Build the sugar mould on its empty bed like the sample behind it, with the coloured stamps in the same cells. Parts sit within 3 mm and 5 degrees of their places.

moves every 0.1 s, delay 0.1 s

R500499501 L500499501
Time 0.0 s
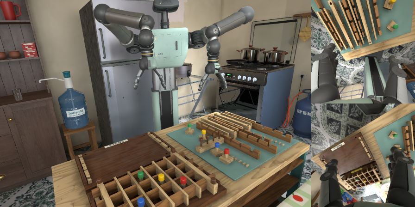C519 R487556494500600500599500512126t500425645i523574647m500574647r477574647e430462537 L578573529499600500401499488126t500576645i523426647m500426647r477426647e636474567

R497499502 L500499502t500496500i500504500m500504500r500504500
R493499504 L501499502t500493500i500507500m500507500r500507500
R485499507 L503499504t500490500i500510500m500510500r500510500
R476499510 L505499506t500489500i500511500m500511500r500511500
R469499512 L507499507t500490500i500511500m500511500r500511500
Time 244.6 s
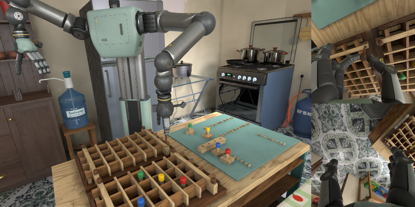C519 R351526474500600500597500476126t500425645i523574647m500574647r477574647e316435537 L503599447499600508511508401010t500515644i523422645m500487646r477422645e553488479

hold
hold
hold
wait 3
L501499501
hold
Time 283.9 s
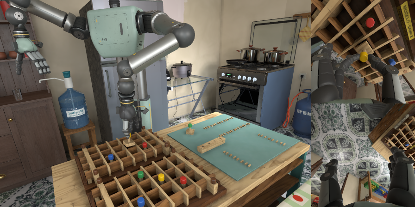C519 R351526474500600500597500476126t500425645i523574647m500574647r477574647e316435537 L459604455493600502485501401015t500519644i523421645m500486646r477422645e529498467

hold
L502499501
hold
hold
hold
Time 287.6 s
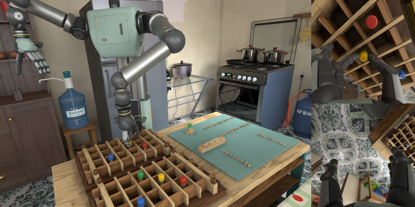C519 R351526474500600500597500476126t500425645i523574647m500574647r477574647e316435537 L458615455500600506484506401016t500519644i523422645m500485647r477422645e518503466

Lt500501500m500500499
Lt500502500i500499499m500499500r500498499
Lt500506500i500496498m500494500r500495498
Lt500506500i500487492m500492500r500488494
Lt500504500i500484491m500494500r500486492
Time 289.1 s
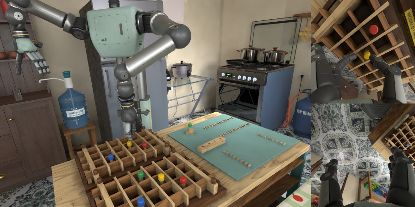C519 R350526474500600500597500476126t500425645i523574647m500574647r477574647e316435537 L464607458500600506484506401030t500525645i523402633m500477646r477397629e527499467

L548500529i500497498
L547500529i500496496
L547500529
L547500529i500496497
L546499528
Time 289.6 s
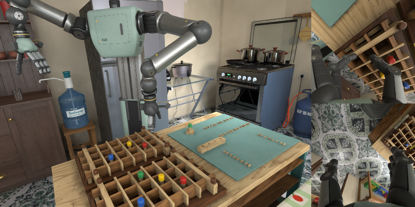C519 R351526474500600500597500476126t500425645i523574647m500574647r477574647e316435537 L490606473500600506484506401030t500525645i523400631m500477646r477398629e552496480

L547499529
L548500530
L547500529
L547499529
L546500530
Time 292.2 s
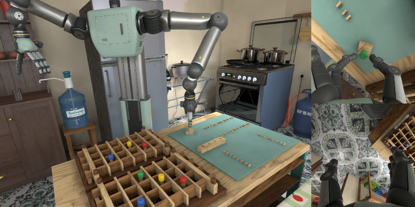C519 R351526474500600500597500476126t500425645i523574647m500574647r477574647e316435537 L540618503500600507484507401030t500525645i523397629m500477646r477398629e581485519

L500503501
hold
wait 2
Lt500497500m500503500
Lt500496500m500504500
Lt500496500
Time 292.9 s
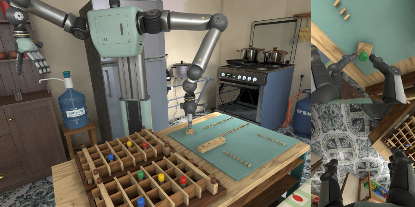C519 R351526474500600500597500476126t500425645i523574647m500574647r477574647e316435537 L540620503500600507484507401028t500524645i523397629m500478646r477398629e580486518

Lt500496500m500504500
Lt500496500m500504500
Lt500496500m500504500
Lt500496500m500504500
Lt500499500m500501500
Lt500493498i500503503m500511496r500501501
Lt500487494i500506505m500522490r500504504
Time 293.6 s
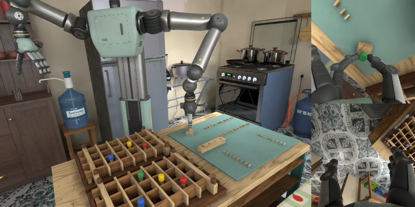C519 R351526474500600500597500476126t500425645i523574647m500574647r477574647e316435537 L540620503500600507484507401018t500519645i523397629m500482647r477398629e580486518

Lt500482492i500506505m500528486r500507506
Li500506505m500526487r500507506
L499496501t500482492i500506505m500527487r500507505
L499490501i500506505r500507505
L496480500i500507505r500506504
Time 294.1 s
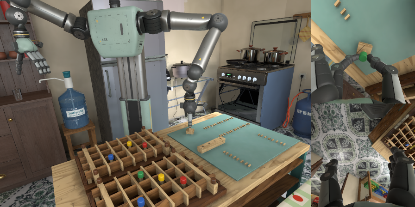C519 R351526474500600500597500476126t500425645i523574647m500574647r477574647e316435537 L540619503500600507484507401015t500517644i523405636m500485646r477406637e580486518

L491469498r500507504
L484465494
L477469491i500503502r500506504
L473477489500502500500i500503502r500506503
L471485488499507500500
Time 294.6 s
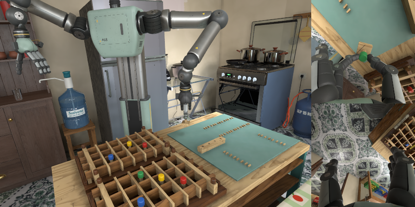C519 R351526474500600500597500476126t500425645i523574647m500574647r477574647e316435537 L532603500500600506484506402015t500517644i523412640m500485646r477414642e582481523

L467492487499511501500i500501500r500502501
L460496484499512501500r500503501
L454498481499511501500e475517452
L450499480499510501500i500503502e469516448
L451499479499509501500i500505503r500502501
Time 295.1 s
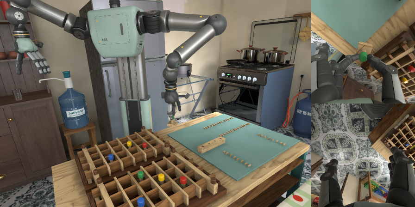C519 R351526474500600500597500476126t500425645i523574647m500574647r477574647e316435536 L511600491500600504465504406015t500517644i523414641m500485646r477421644e575488506

L451499480499509501500
L451499481499509501500i500502501
L451499481498510501500
L451499480498510501500
L452499480499509501500
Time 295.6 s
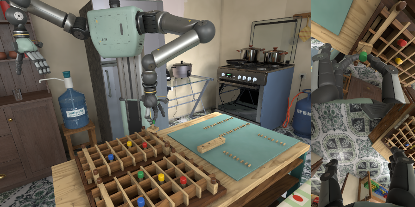C519 R351526474500600500597500476126t500425645i523574647m500574647r477574647e316435537 L485600480499600502449501414015t500517644i523418644m500485646r477422645e554496482

L452499480499509501500e454504472
L453499481499509501500
L453499481498510501500
L457500482498511501500
L462500485498511501500
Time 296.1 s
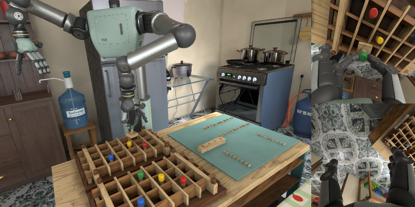C519 R351526474500600500597500476126t500425645i523574647m500574647r477574647e316435537 L459600469498600501434499425015t500517644i523418644m500485646r477422645e530499468

L470500488499510501500
L475502490499507501500
L475504489
L478506491
L486507495
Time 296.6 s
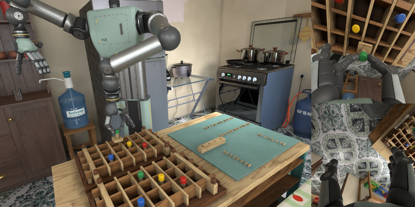C519 R351526474500600500597500476126t500425645i523574647m500574647r477574647e316435537 L442601461497600500425497434015t500517644i523418644m500485646r477422645e513500463

L494505498
hold
hold
hold
L501500501
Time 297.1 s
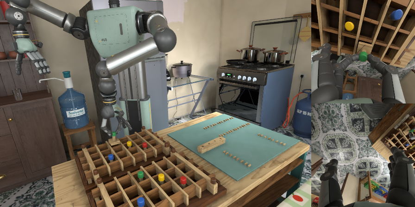C519 R351526474500600500597500476126t500425645i523574647m500574647r477574647e316435537 L440603460497600500425497434015t500517644i523418644m500485646r477422645e509502463

hold
L500502501
L500503501500501501500
L501503501
L502502502
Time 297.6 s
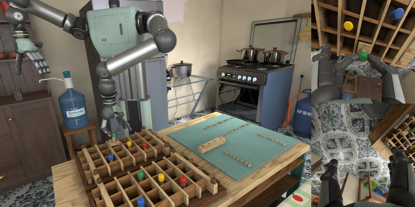C519 R350526474500600500597500476126t500425645i523574647m500574647r477574647e316435537 L439605460496600500425497434015t500517644i523418644m500485646r477422645e509502463

L503501502
L502501502500500499500
L500502501501500498500
L499504500502500497500
L499505499502500496500
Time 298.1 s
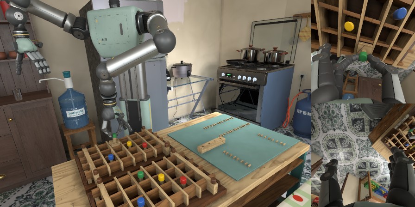C519 R351526474500600500597500476126t500425645i523574647m500574647r477574647e316435537 L440606461498600501425499434015t500517644i523418644m500485646r477422645e508503464

L498504499502500496500
L498504500502500497500
L499504500501500498500
L501504500
L501504501
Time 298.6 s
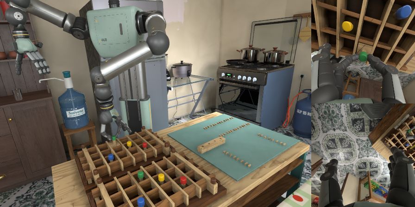C519 R350526474500600500597500476126t500425645i523574647m500574647r477574647e316435537 L439609460504600504425505434015t500517644i523418644m500485646r477422645e502504463

L501505501
L501505501
L501505501
L501505501
L501505501
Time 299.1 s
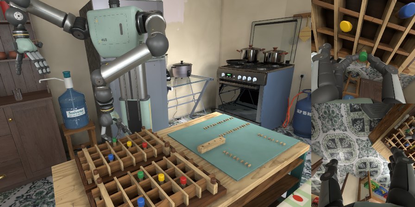C519 R350526474500600500597500476126t500425645i523574647m500574647r477574647e316435537 L439612460504600504425505434015t500517644i523418644m500485646r477422645e501506464

L501505501
L501505501
L501504501
hold
L501500500
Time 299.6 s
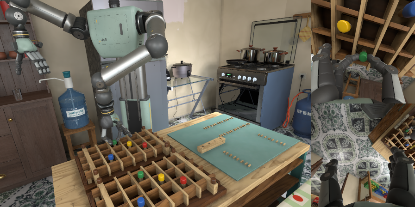C519 R350526474500600500597500476126t500425645i523574647m500574647r477574647e316435537 L439615460504600504425505434015t500517644i523418644m500485646r477422645e500508465

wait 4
L502499501
hold
L502499501
hold
hold
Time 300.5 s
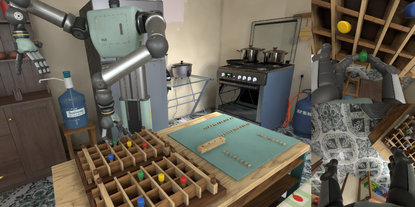C519 R350526474500600500597500476126t500425645i523574647m500574647r477574647e316435537 L439615460504600504425505434015t500517644i523418644m500485646r477422645e500508465

Li500501500m500525489
Lt500492497m500512496
Lt500501500i500499500m500501500
Li500499500m500499500
Lt500501500
hold
Lt500501500m500499500
Lt500505500i500498498m500495500r500497499
Lt500508500i500490494m500492500r500487493
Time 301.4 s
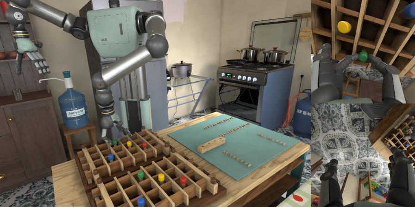C519 R350526474500600500597500476126t500425645i523574647m500574647r477574647e316435537 L439615460504600504425505434019t500520645i523418644m500482646r477422645e500508465

Li500488493r500484491
Li500487492m500496500r500486492
Lr500488491
Lt500502500r500492493
L501498501i500494494r500496497
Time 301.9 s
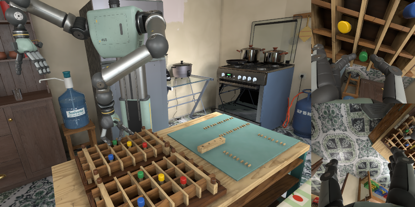C519 R350526474500600500597500476126t500425645i523574647m500574647r477574647e316435537 L439615460504600504425505434034t500527645i523405636m500475646r477405635e500508465

L501497501i500494495
L501493501
L501488501t500499500r500496496
L501477500i500499499r500496496
L501465500e503478493
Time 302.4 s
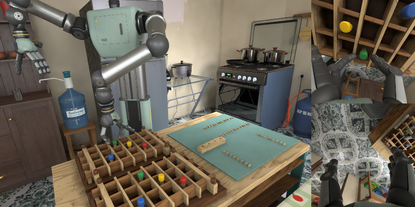C519 R350526474500600500597500476126t500425645i523574647m500574647r477574647e316435537 L439612460503600504425505434035t500528645i523398629m500475646r477401632e501506464

L500455500e499461489
L500450500e499452489
L503447501i500498498e502449492
L507447503e504448495
Re501500498 L516451506e513451499
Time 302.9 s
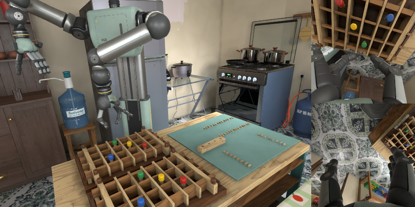C519 R350526474500600500597500476126t500425645i523574647m500574647r477574647e316435537 L440588460504600504425505434034t500527645i523399631m500475646r477398629e503485459

L527458510e521454504
L538467514e534462507
L546480517e541479510
L551490519e547490513
L551497519
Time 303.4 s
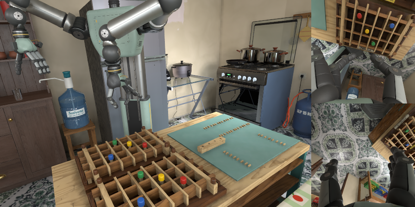C519 R350526474500600500597500476126t500425645i523574647m500574647r477574647e316435537 L455568466504600503425505434034t500527645i523399631m500475646r477398629e518463462

L551499519
L552500520
L551500520
L551501520
L544503518
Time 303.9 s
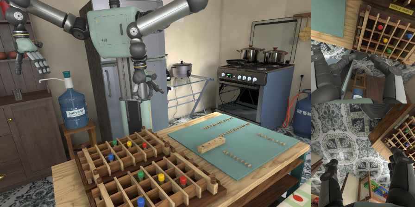C519 R351526474500600500597500476126t500425645i523574647m500574647r477574647e316435537 L483568476504600504425505435034t500527645i523399631m500475646r477398629e546464474

L538505516
L526506511
L514507506
L506506503
hold
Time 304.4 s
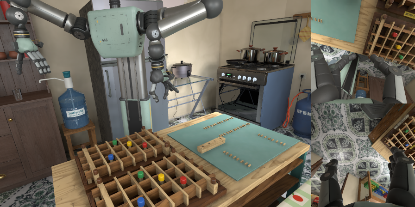C519 R351526474500600500597500476126t500425645i523574647m500574647r477574647e316435537 L501571482503600503425505435034t500527645i523399631m500475646r477398629e564470489

hold
hold
hold
hold
hold
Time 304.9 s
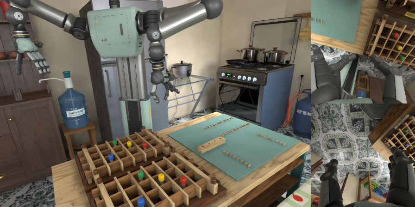C519 R351526474500600500597500476126t500425645i523574647m500574647r477574647e316435537 L501572482504600504425505434034t500527645i523399631m500475646r477398629e564470489

L499499501
hold
hold
hold
hold
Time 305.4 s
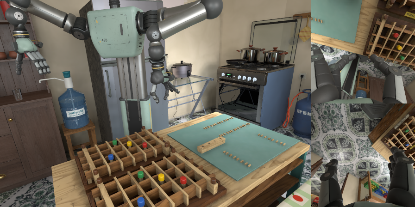C519 R351526474500600500597500476126t500425645i523574647m500574647r477574647e316435537 L501572482504600504425505434034t500527645i523399631m500475646r477398629e564470489

hold
hold
hold
hold
hold
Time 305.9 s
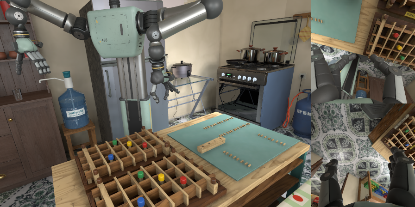C519 R351526474500600500597500476126t500425645i523574647m500574647r477574647e316435537 L501572482504600504425505434034t500527645i523399631m500475646r477398629e564470489

done
